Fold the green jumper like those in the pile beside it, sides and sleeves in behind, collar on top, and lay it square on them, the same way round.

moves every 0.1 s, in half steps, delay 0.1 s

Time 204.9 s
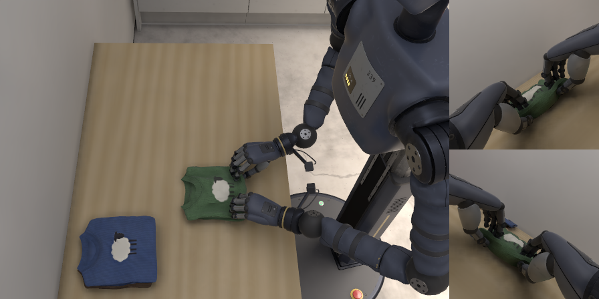C557 R522826435445578471423439481006t516540622i521561625m504561625r487558622l472559609e598766518 L523826411445578530576561479011t516467625i521441626m504441626r487441622l472441610e621769344

R494504502 L494504499t499492499i500508499m500506499r500506500l500506500
Rt502521491m501492498r500498500l501499500 Li500508499m500506499r500506500l500506500
Lt499497499i500508499m500506500r500506500l500505500
Rt502521490i499485494m501492497 Li500504499m500507499r500506499
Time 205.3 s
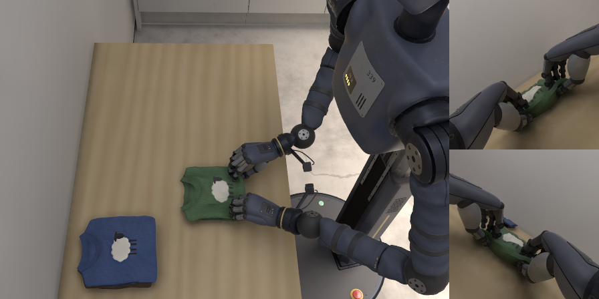C557 R522826435445578471423439481006t516540622i522561625m504561625r487557622l472558609e597766518 L522826411445578530576561479006t516465626i522445627m504444626r487447622l472448610e620769343

Rt502522490i499484494r500498500l500499500 Lm500508499
Rm500492497 L500504500t500489497i499507498m501504498
Lt501477492i498512495m501506496
Lt502467487i498517493m501508495
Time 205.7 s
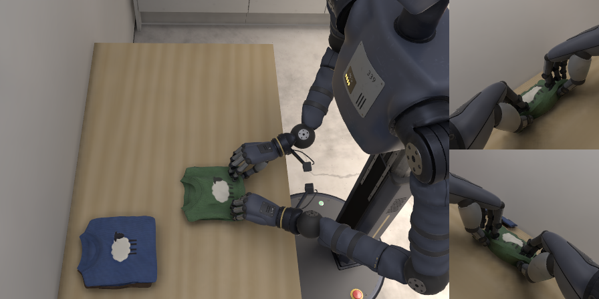C557 R522826435445578471423439481005t517540623i522560625m504560625r487555622l473557609e597766518 L522826411445578530576562479004t516466626i521447626m504447627r487451622l472451610e620769344

Rl500499500 Lt503465485i498520492m501510495
hold
hold
hold
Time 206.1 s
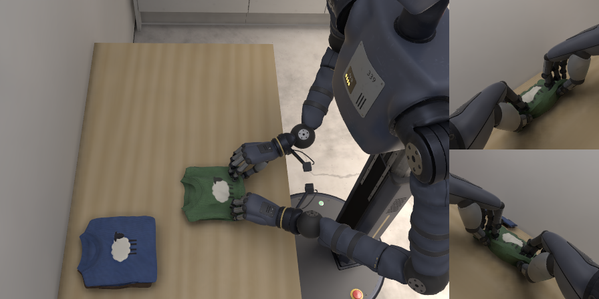C557 R522826435445578471423439481005t517540623i522561625m504560625r487555622l472556609e597766518 L522826411445578530576562479002t516464625i521448626m505446627r487451622l472451610e620769344

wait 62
R497498499 L500500500
R497492499 L500496500
R497488499 L497488499
R497482499501500502500 L497482499
